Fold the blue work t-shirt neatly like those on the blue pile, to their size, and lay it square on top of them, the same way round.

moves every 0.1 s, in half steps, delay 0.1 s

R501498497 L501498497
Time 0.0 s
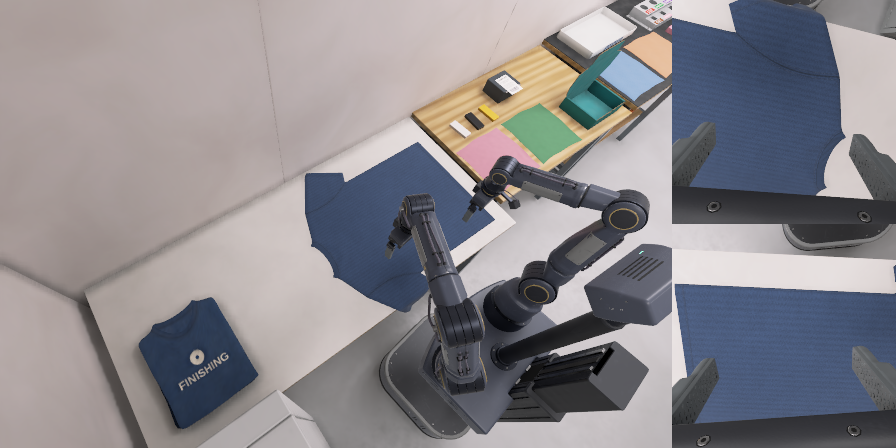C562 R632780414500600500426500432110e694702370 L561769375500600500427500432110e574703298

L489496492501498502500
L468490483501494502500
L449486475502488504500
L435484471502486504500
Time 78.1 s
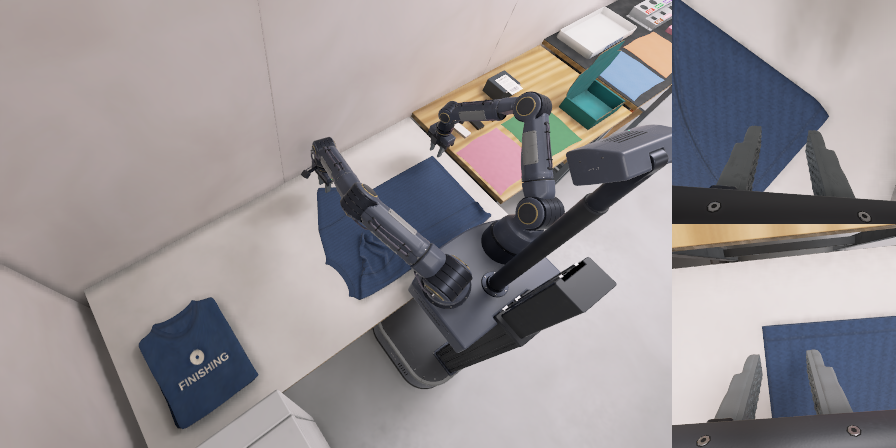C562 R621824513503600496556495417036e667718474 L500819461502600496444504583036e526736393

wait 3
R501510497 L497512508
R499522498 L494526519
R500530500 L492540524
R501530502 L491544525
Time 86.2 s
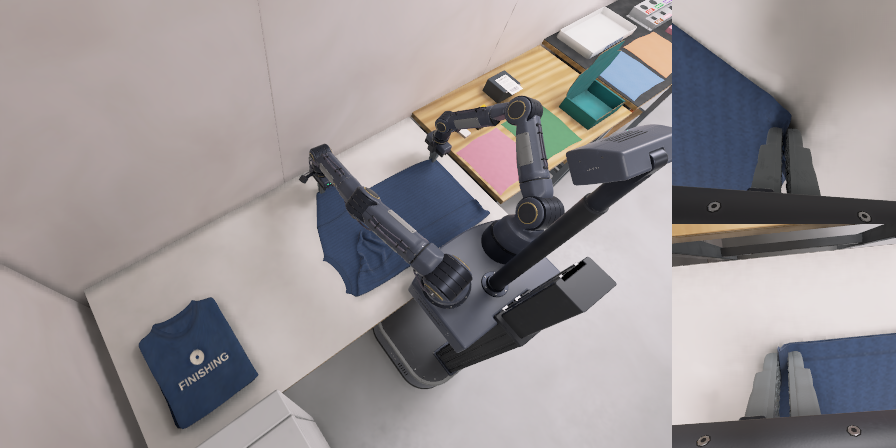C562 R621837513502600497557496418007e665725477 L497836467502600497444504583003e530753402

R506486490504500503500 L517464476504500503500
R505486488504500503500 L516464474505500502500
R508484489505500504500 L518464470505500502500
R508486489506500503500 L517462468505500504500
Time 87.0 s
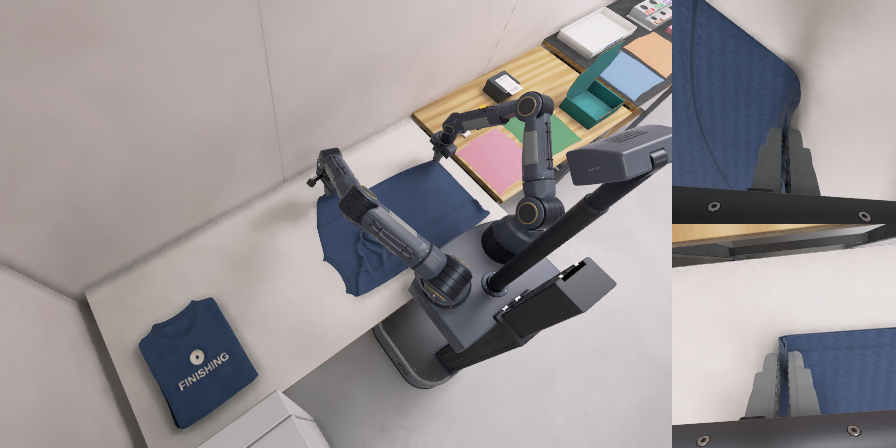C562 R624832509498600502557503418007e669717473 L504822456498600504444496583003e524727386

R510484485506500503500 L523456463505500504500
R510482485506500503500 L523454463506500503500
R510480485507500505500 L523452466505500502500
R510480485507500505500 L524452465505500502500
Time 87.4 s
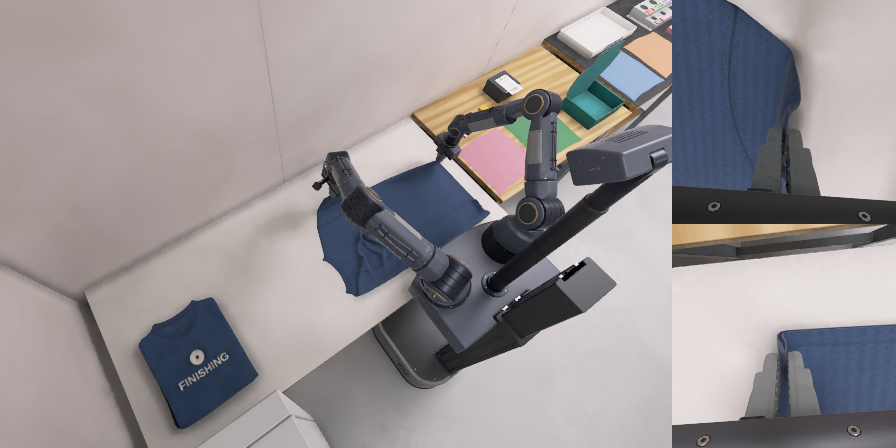C562 R626829506495600507556509418007e671711470 L509813448495600508444491582003e526715377

R510480485507500505500 L525452462505500504500
R511482483507500505500 L526452459505500504500
R511482483506500503500 L526454459504500503500
R511482483505500504500 L528452458503500501500
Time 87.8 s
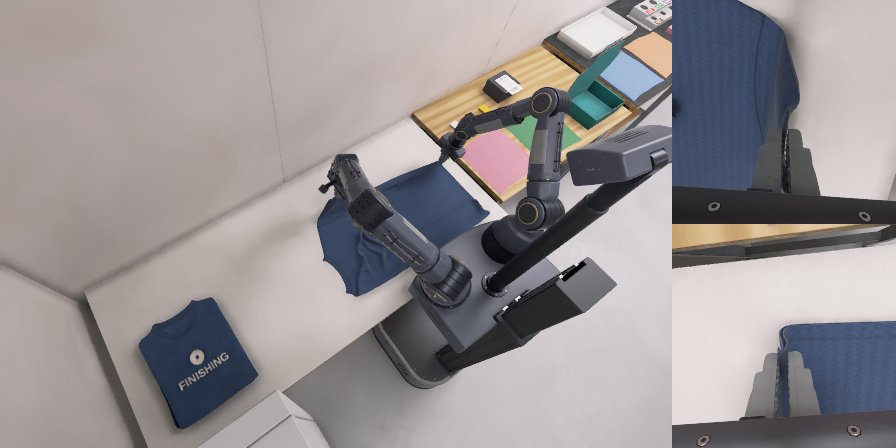C562 R628825503491599513556515419007e673706466 L513803441492599511444486582003e530704368

R511482483505500506500 L530454457503500501500
R513484482507500505500 L531460456504500503500
R514486479509500504500 L532470454504500503500e524468451
R516488478507500505500 L533480451504500503500
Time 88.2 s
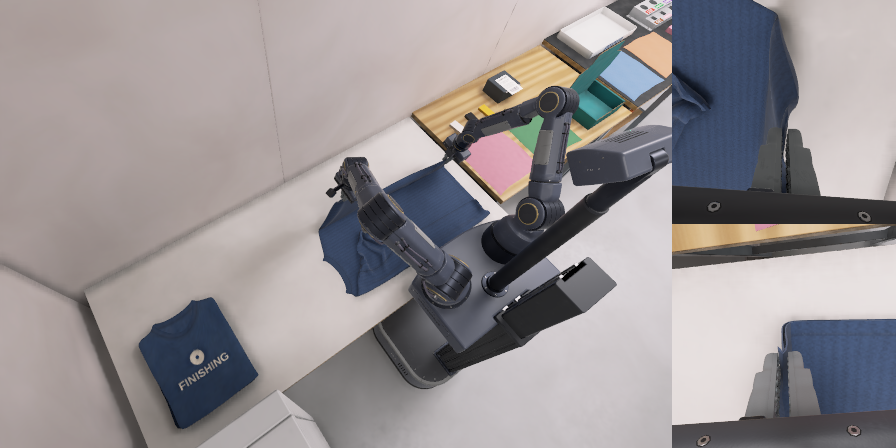C562 R630821500488598517555521419007e675700462 L519794432491599514445483581003e535695358

R517492476508500507500 L536488447504500503500
R517494477510500506500 L537492446504500503500
R516500478510500506500 L537500446
R514504479507500505500 L536510447
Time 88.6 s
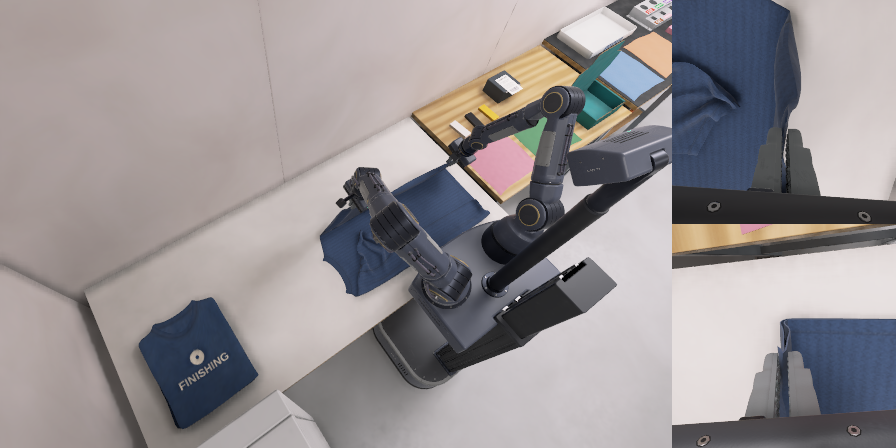C562 R633820495484596523554528421007e674695457 L526791422488598517445479581003e542688348

R513510477507500505500 L535516450
R512508480507500505500 L535520450
R511508478505500506500e398498465 L535524450
R515506481507502505500e402508468 L535526450
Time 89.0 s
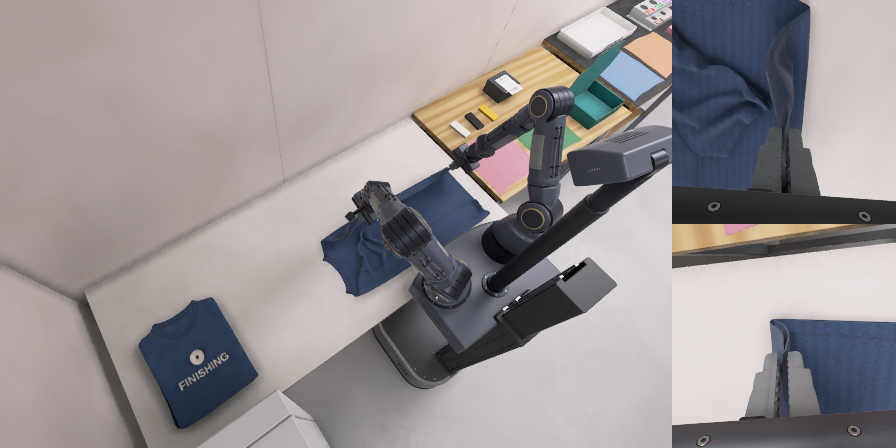C562 R636821491480594529553535423007e660692452 L533794411488598517445479581003e547685343

R514508484508500503500e415516477 L533528456
R514508488509500504500e434520487 L531532456
R511512487506500503500 L531536459
R510514488506500503500 L528538463
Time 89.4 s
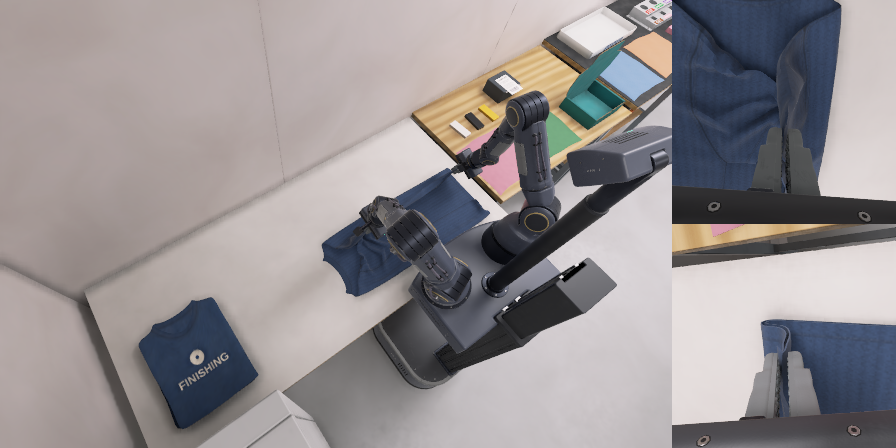C562 R638823487477591533552541425007e643695447 L540801401488598517445479581003e549683341

R510516488506500503500 L527540465497500499500
R510516488 L524542467496500497500
R508514489504500503500 L521542471496500497500
R509514491504500503500 L519540472496500497500
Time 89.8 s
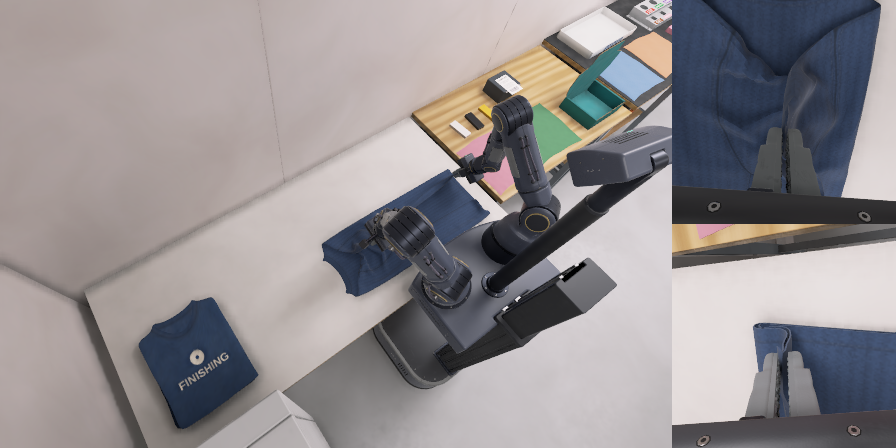C562 R640826485475589537551545426007e635700448 L545809394489598516445481581003e547685344

R509516491505500504500 L519540476496500497500
R507516492505500504500 L517540480495500496500
R505516493504500503500 L513540482
R505514493504500503500 L511538483497500499500
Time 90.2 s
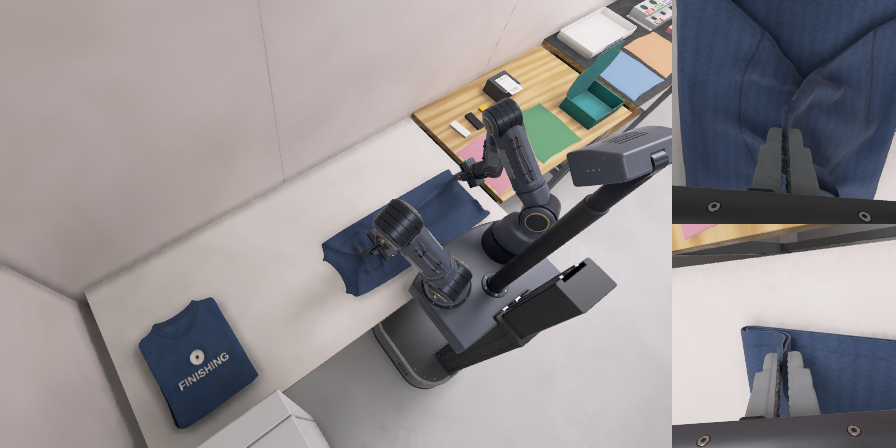C562 R641830484472588539549548428007e631705450 L548818389492599513444485582003e542689351

R505512493 L510536485
R504510495 L509534491
R503510496 L507532492500500500500
R503510496 L505528493
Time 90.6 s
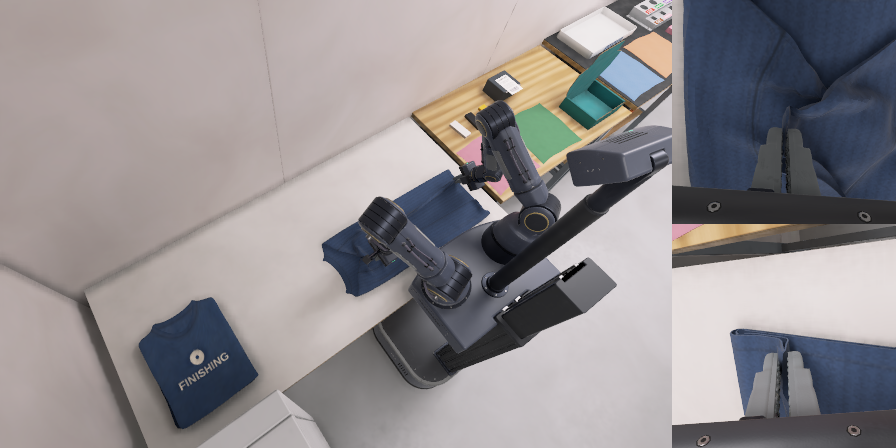C562 R642832482472587541549550428007e628710452 L550826387492599512444486582003e534696356

L503516496
hold
hold
hold
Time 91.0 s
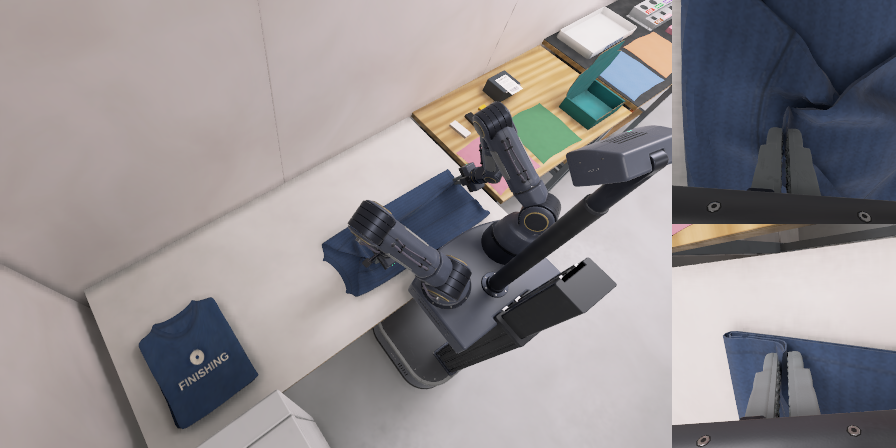C562 R642834482472587541549550428007e627712453 L551830386492599512444486582003e529701357

hold
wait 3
R505502493496500497500 L504506495495500496500
R510504488495500494500 L507512492490500494500
R512506485493500495500 L508516489487500493500
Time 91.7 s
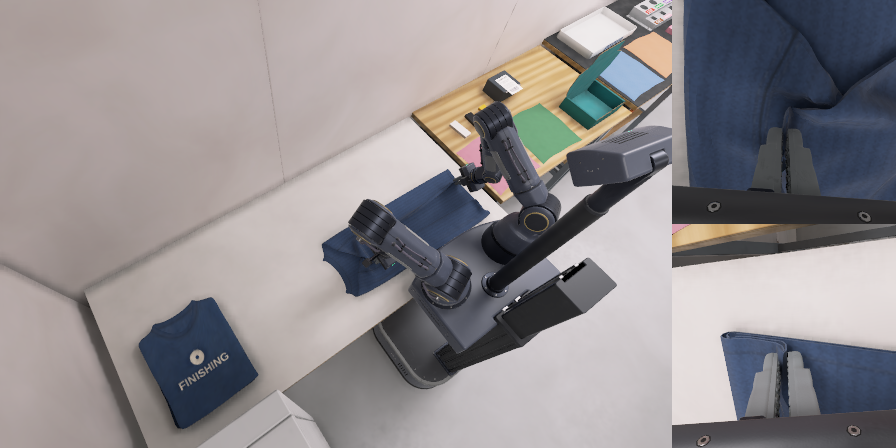C562 R643834481473588539549548428007e628711453 L551830385494599509444489582003e529701358

R512504485493500495500 L508514489489500492500
R508502489 L505510493
hold
hold
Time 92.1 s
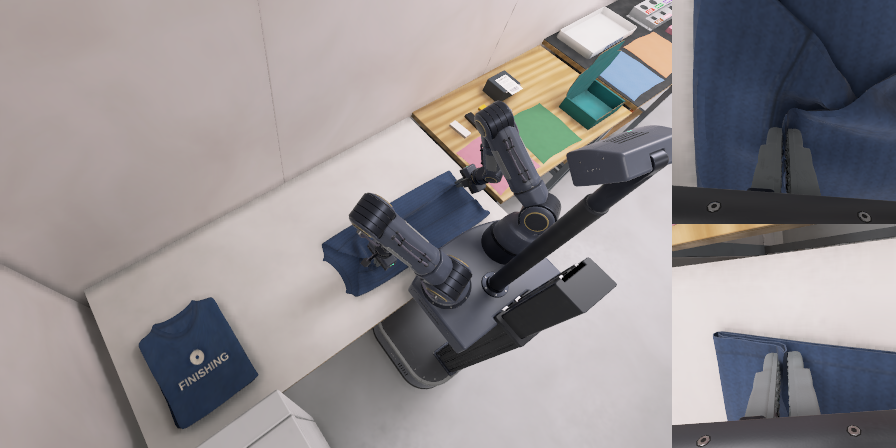C562 R644835479475590536551544426007e628710453 L552833384498600503444496583003e530702363

hold
R502500499500500500519 L502498499500500500522
hold
hold
hold
